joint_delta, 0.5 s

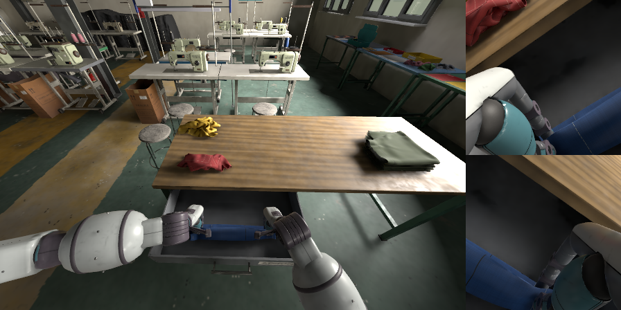R joints 6 20 -17 131 1 -85 27, 438 -156 744, -14 0 -99, 99 -2 -14, 0, tips 20 47 153, 28 67 154, 7 67 154. L joints 58 56 -83 130 14 -75 82, 450 155 743, -13 0 -99, -99 1 13, 0, tips 22 -42 153, 30 -63 155, 7 -62 154. Torso joints 500. Base. Head 0 45. Camera 184 0 1470, 71 0 -71, 0 -100 0

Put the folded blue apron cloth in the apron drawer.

R475499497480486539507500t506537482i501478490m500490495 L476493492479472515503500t505461483i499526487m500512493 B500500500
